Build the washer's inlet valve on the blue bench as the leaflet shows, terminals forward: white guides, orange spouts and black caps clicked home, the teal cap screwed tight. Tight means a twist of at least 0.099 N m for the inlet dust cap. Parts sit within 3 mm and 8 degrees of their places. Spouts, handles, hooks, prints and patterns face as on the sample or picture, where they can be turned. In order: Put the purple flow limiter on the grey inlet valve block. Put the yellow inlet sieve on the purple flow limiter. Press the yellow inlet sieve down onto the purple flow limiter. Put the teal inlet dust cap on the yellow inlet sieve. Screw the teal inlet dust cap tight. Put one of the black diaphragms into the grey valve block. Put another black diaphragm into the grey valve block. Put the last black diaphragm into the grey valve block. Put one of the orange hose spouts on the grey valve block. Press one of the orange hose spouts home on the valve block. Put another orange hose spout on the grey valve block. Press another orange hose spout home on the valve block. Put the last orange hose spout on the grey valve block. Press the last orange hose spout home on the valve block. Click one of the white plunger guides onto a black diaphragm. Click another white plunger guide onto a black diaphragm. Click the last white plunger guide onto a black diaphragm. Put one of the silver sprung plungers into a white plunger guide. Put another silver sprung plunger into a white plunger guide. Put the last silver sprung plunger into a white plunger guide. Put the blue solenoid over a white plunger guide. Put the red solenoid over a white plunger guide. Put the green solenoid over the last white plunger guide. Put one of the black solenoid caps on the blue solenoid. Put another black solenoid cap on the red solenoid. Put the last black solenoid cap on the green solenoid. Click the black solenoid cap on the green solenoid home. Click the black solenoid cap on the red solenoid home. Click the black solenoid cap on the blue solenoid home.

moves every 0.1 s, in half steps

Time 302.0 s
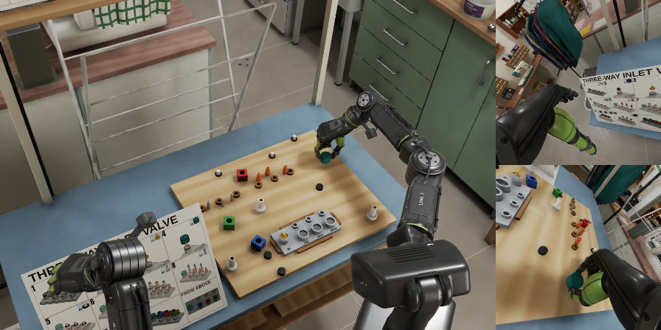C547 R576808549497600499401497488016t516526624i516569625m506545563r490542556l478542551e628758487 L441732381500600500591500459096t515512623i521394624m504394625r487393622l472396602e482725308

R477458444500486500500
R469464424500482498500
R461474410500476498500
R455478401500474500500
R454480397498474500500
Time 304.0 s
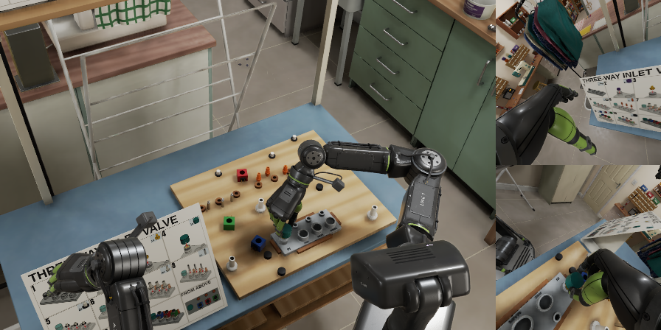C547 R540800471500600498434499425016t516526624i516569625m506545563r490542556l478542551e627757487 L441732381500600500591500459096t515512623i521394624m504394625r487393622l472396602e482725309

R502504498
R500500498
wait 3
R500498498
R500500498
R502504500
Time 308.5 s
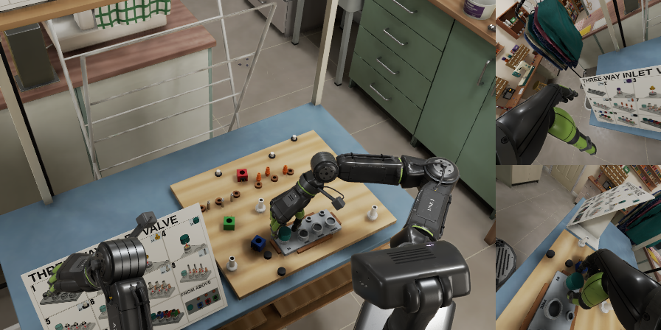C547 R540805472498600499412497453027t515518624i515575625m506544574r490540564l478540558e634761485 L441732381500600500591500459096t515512623i521394624m504394625r487393622l472396602e482725309

R499494494500388502500
R499494494500386502500e398454530 Le500500498
R501496496498386500500l501499501
R502496498498386500500
R503500496498386500500
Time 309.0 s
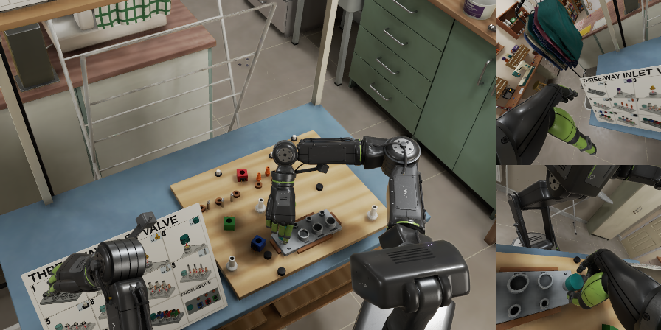C547 R540805471501600497505497400027t515518624i515575625m506544574r490540566l479539560e608751491 L440732381500600500591500459096t515512623i521394624m504394625r487393622l472396602e482725308

R503498496500386502500e398476499
R503498496500386500500
R503496496500386500500e420480490
R502498498500390500500
R502498498500394500500
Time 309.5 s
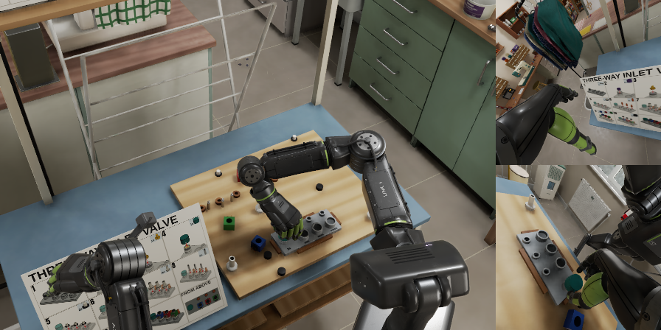C547 R540805471503600499589497454027t515518624i515575625m506544574r490540566l479539560e587746490 L440732380500600500591500459096t515512623i521394624m504394625r487393622l472396602e482725308

R502498498498410500500t500505500i500495500e465490491
R500498498498436500500
R500498498500462500500t500505500i500495500
R502498498502484500500t499499500i500495500
Ri500495500
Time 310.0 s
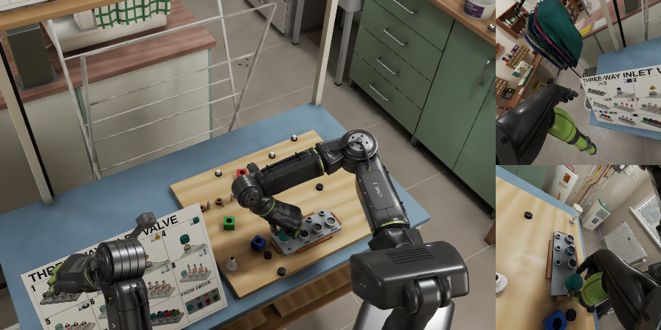C547 R541805471503600500600497505020t516522625i515570625m506544574r490540566l479539560e582744489 L440732380500600500591500459096t515512623i521394624m504394625r487393622l472396602e482725309

R502498498500500500500i500495500
Ri500495500
Rt500503500i500498500
Rt501508499i501493498m500500499r500500499l500500499
Rt501513497i502489496m500500497r500500497l500500497
Rt501514497i502487496l501500497
Rt501514497i502486496m500500497r500500497
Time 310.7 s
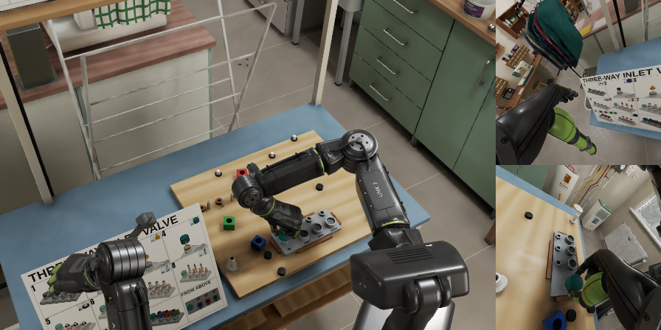C547 R541805471503600500600497505017t515522624i515565625m507544571r490540563l479539557e582744489 L440732380500600500591500459096t515512623i521394624m504394625r487393622l472396602e482725309

Rm500500497r500500497l501501497
R501496496500506500500m500500497
R501498496500516500500m500500497r500500497l500500498
R500498498500534500500m500500497r500500497l500500498e502498500
R502500498502558500500
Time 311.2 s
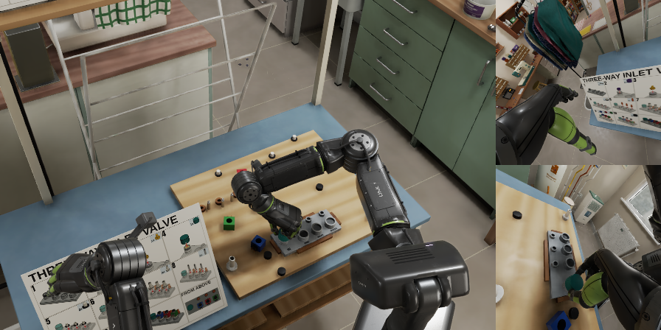C547 R540805471503600499599497487017t515522624i515565625m507544566r490540559l479540553e583744489 L440732380500600500591500459096t515512623i521394624m504394625r487393622l472396602e482725308

R502500498502576500500m500500497r500501498l500501498
R502500498500584500500e533506507
R502500498500590500500
R502498498502590500500t502514497m500501498r499501499l500501499
R502500498502590500500
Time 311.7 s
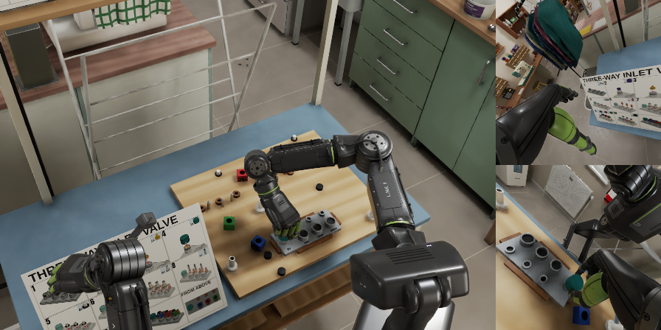C547 R540805471502600498559497420018t514522624i515565625m507545563r490541557l478541552e592747491 L440732380500600500591500459096t515512623i521394624m504394625r487393622l472396602e482725308

R502500498500592500500e573512505
R502498498500592500500t503514497i502487496r500501499l500501499
R502500498502592500500
R502500498502592500500
R502500498502592502500
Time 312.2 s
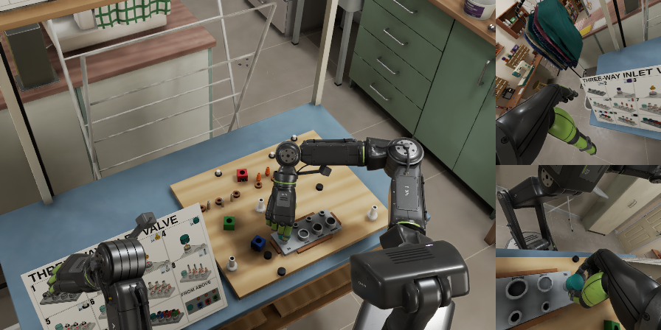C547 R540805471500600497478497402018t514523624i515565625m507545562r490542556l478542551e613752491 L440732380500600500591500459096t515512623i521394624m504394625r487393622l472396602e482725308

R503500496502590502500
R505500497502590500500
R504500499502592500500
R502500498504592501500
R502500498504590501500e559534469
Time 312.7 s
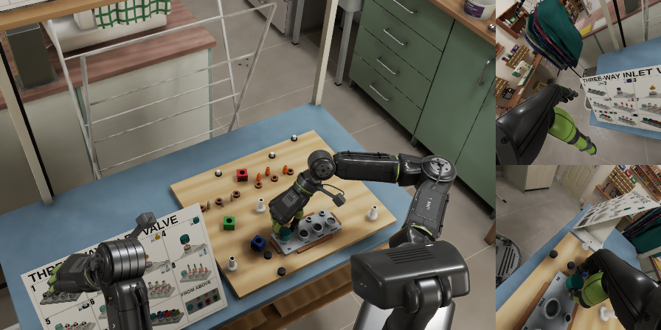C547 R540805471497600498413497452017t515524624i515566625m507545562r490542556l478542551e634761484 L440732380500600500591500459096t515512623i521394624m504394625r487393622l472396602e482725309

R502500498502590500500
R502500498502586500500
R503500496502582498500
R503500496502572498500
R502500498504552501500
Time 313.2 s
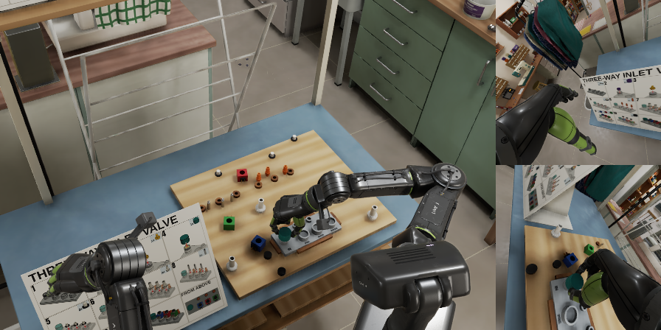C547 R540805472497600500402497522017t516524624i515566625m507545562r490542556l478542551e640764481 L440732381500600500591500459096t515512623i521394624m504394625r487393622l472396602e482725309

R502498498504532501500
hold
hold
hold
R503500496t500507499i501491498
R503500496500498500500t500501500i500498500
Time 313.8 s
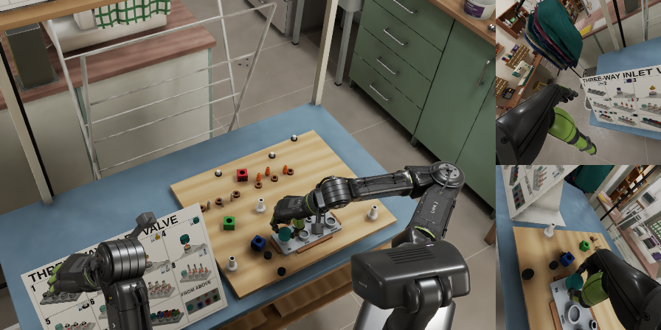C547 R540806472496600501405496531018t516523624i515567625m507545562r490542556l478542551e639763482 L440732381500600500591500459096t515512623i521394624m504394625r487393622l472396602e482725309

Rt500498500i500502500
R502500498500498498500t500496500i500504500
Rt500494500i500507500m500499502r500499501l500499501
R500498498500498500500t500497500i500507500m500499506r500497503
R501496496500486500500i500504500r500499506l501498505e505510497
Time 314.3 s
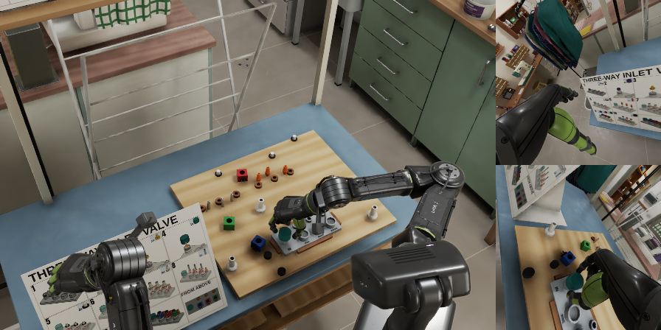C547 R540806472497600501404497528026t516518624i515575626m507544566r490540558l478541552e639763482 L441732381500600500591500459096t515512623i521394624m504394625r487393622l472396602e482725309

R501496496500470500500t499500500m500500506r500499505l501499503
R500496498500446500500m499500506l501499506
R500498498498424500500r500500502l500499504
R500496498498414502500m500500503r500500502l500499504
R501496496500410502500r500500502l500500502
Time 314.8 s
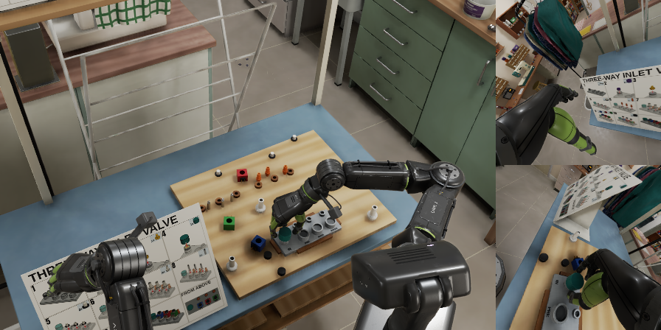C547 R540806472497600499405497469027t515518624i515575625m506544573r490540564l478539559e639764482 L441732381500600500591500459096t515512623i521394624m504394625r487393622l472396602e482725309

R501496496500406500500m500500501r500500502
R501496494500396500500r500500502
R501496494498388500500
R501496494498386500500e400456530
R501496496498386502500
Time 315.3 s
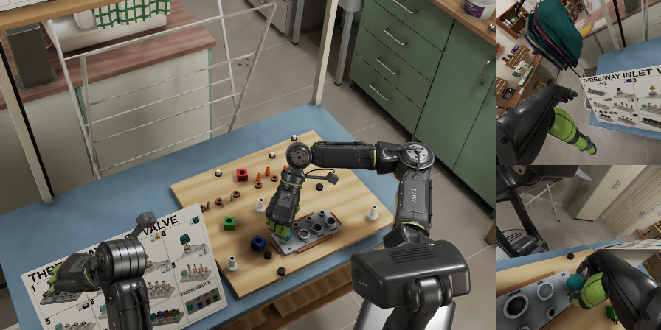C547 R540805471500600497463497407026t515518624i515575625m506544574r490540566l478539559e620755490 L440732381500600500591500459096t515512623i521394624m504394625r487393622l472396602e482725308

R503496496500386502500e393460515
R505500497500386500500
R502496498500388500500
R502498498498388500500e409476494
R502498498500386500500
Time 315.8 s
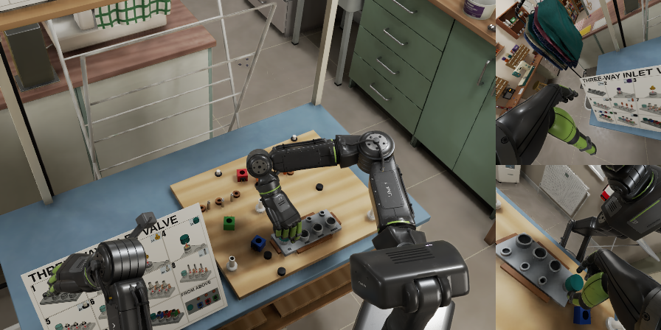C547 R541805471502600497570497429026t515518624i515575625m506544574r490540566l478539559e594747491 L440732381500600500591500459096t515512623i521394624m504394625r487393622l472396602e482725308

R502498498500388500500
R502498498500394500500e449488490
R502498498500408500500t500505500i500495500
R500498498500432500500
R500498498500458500500i500495500
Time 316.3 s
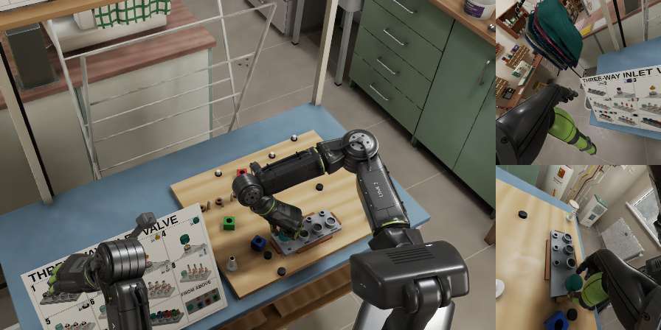C547 R541805471503600500600497502022t515521624i515571626m506544574r490540566l478539559e583744489 L440732380500600500591500459096t515512623i521394624m504394625r487393622l472396602e482725308

Rt500499500i500495500
R502498498500496500500t500498500i500495500
Ri500494500
Ri500494500
Rt500501500i500498500
Rt500506499i500495498
Rt500512498i501490497m500500497r500500497l501500498
